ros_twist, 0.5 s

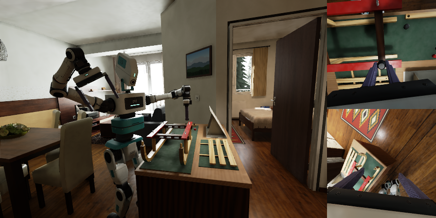R 408 -435 445, 26 32 -91, -60 -69 -42, 128. L 479 297 231, 0 0 -100, -44 90 0, 30. Base. Camera 1106 -858 504, -60 79 -14, 80 60 -5

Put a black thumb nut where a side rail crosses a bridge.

right_twist: {linear: {x: 0.000, y: 0.000, z: 0.000}, angular: {x: 0.00, y: 0.00, z: 0.00}}
right_gripper: {position: 0.128}
left_twist: {linear: {x: 0.026, y: 0.011, z: -0.018}, angular: {x: 0.02, y: 0.00, z: 0.02}}
left_gripper: {position: 0.000}
cmd_vel: {linear: {x: 0.000, y: 0.000}, angular: {z: 0.000}}
